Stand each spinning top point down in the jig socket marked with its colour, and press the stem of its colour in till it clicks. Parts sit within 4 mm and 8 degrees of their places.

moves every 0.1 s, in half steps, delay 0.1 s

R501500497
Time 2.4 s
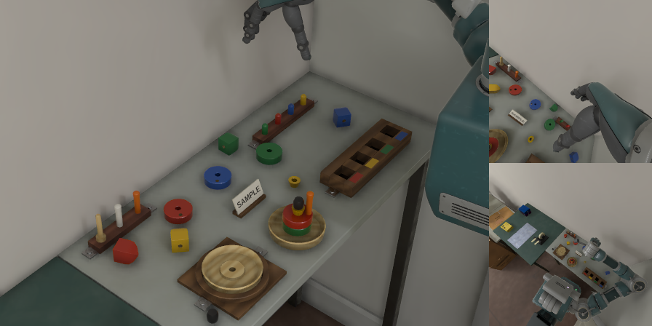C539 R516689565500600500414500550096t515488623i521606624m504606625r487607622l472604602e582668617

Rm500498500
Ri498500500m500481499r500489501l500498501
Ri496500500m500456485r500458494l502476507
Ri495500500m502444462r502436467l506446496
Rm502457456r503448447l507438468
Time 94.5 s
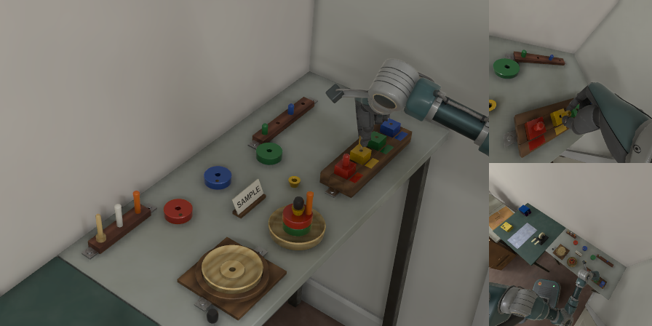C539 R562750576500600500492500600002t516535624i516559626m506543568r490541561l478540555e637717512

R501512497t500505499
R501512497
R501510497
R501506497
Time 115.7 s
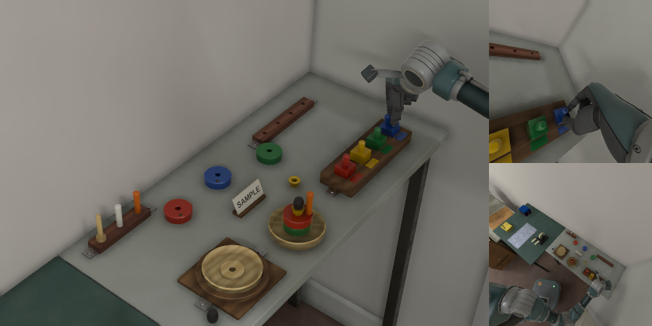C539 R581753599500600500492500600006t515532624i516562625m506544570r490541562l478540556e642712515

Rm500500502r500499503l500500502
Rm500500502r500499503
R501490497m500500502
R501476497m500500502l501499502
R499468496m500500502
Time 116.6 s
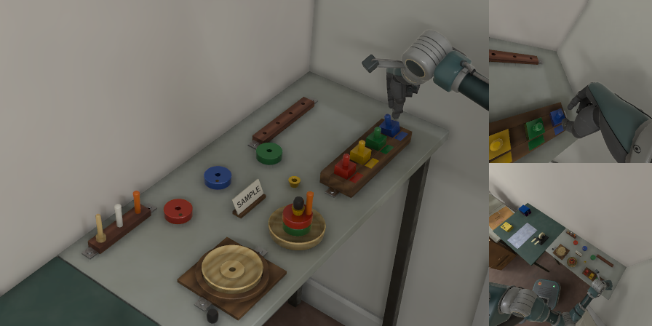C539 R580747599500600500492500600010t515529624i515565626m507544574r490540566l479539560e642710517

hold
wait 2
Rt500503501i500494500
hold
R499498498t500504501i501493500
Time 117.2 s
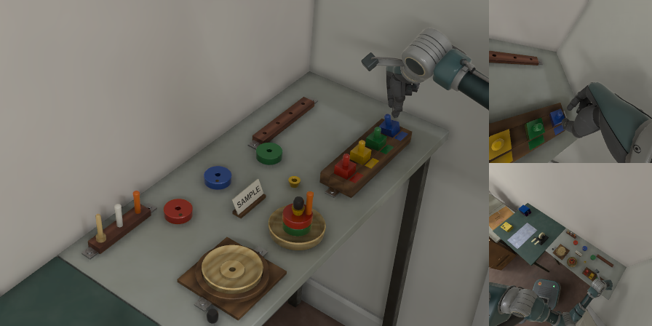C539 R580747599500600500492500600006t515531625i516560626m507544574r490540566l479539560e642710517

Rt500506500i501493500
Rt500506500i501494500
Rt500507499i501493499
Rt500506499
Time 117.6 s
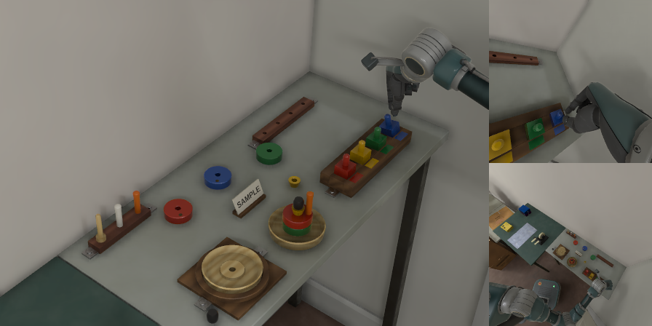C539 R580747599500600500492500600000t515537625i517553626m506544574r490540566l479539560e642710517

Rt500506500
R495502498498500501500
R489508498496500501500t500504499i500495499m500500499l500500499
R487512499t501505498i501494498m500500497r500501498l500500498
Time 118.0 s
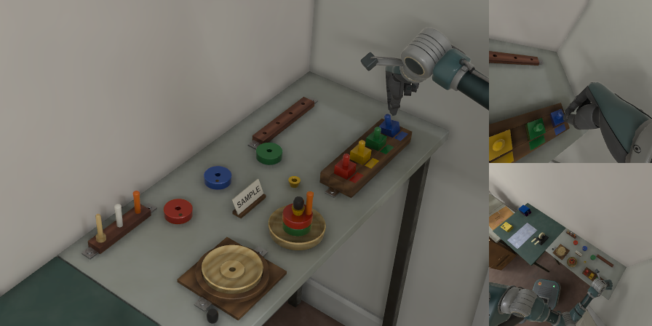C539 R579748599499600499492501600000t515541625i516552626m506544573r490540566l479539559e641711517

R491512499r500500497l500500497
R499508498m500500497
R508504499m500500497r500500497l500500498
R515502499t500508497i501492497l500501498
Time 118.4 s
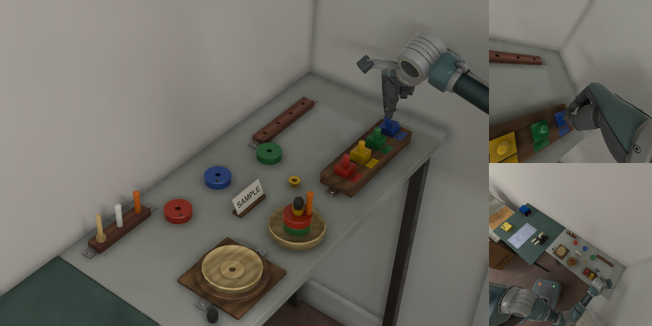C539 R579749599499600499492501600000t515540625i517551625m507544569r490540562l479539556e641711517

R516502498i501491497m500500498
R512506498m500500498r499501498l500501498
R506514498t501509497
R501522497t502510497i502491497m500500498r500501498l500500498e501500502
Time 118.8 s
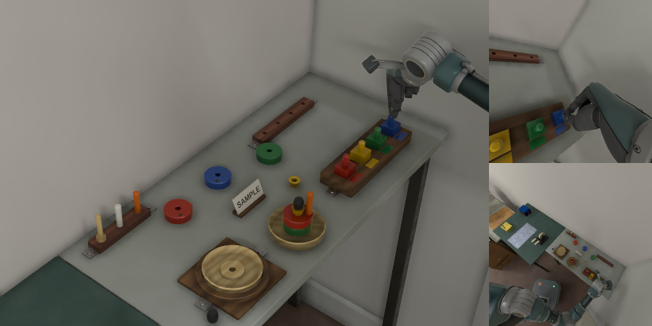C539 R581749600499600499492501600000t515540625i517549625m507544567r490541560l478541554e642711516

R500526496t502512496i502490496m500501498r500501498
R503528497t501509498i501494498
R505528496t501510497i501493497
R504528494m500500501r500500501l501500501
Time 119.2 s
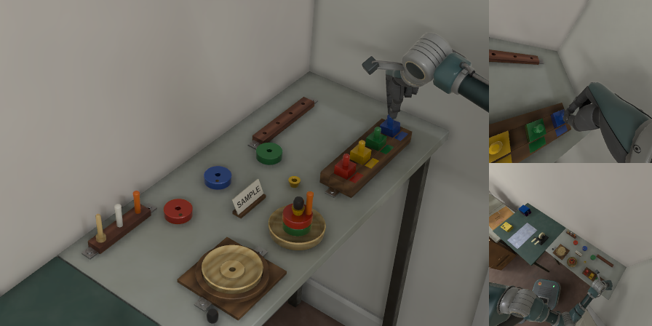C539 R580750600498600500492499600000t514538625i517548625m507545565r490542558l478540553e642711517

Rm500499501
hold
R503514492
R503490492
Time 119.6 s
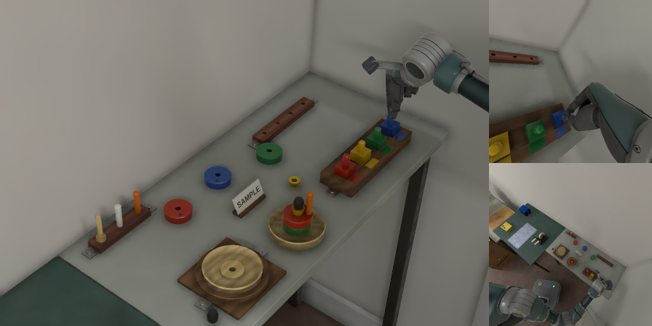C539 R581749600499600499492500600000t514539625i518549625m507544566r490542559l479540554e642711517

R495476482m500500501
R477470468i500494498
R464478450t501511496i501492497m500501500
R455492440t501512496i501490496m500500498r500501499l500500499
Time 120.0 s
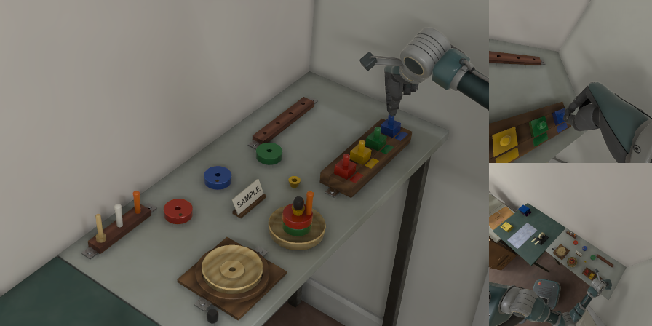C539 R577745594499600499492501600000t514540624i517551625m507544567r490542559l479540554e642711516

R464506450t502512496i502489496m500501497r500501498l500501498
R476516471t502513496i502488496
R491520487m500501498r500501498
R499520496t501508497i501493497m500501498r500501498l500501498
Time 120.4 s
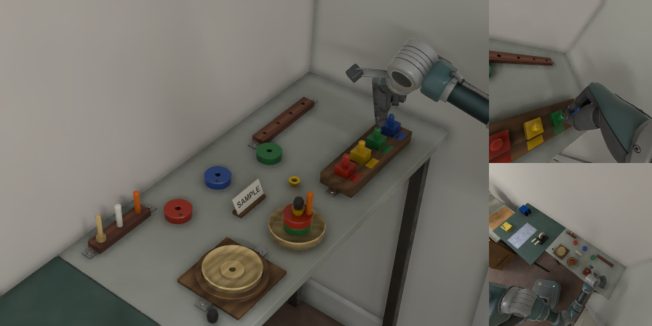C539 R571748588499600499492501600000t514540625i517549625m507545564r490543557l478541552e640714514

R501518497t501502500i500502501m500499502r500499501l500499501e502498499
R500516500m500498506r500498505l501498504
R501518497t502511497i502493497m500498505r500498505
R501524497m500500502r500500502l501500502
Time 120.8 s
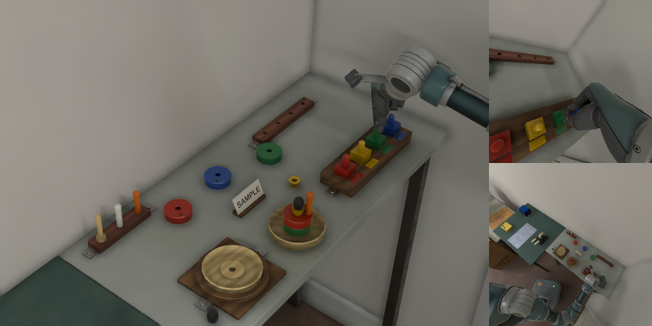C539 R571749588499600500492500600000t514538625i517549625m507543568r490541561l479540555e640713514

R503528497i501492497
Rt501513496i500493497
Rt502513496m500500499l500500499
Rr500500499
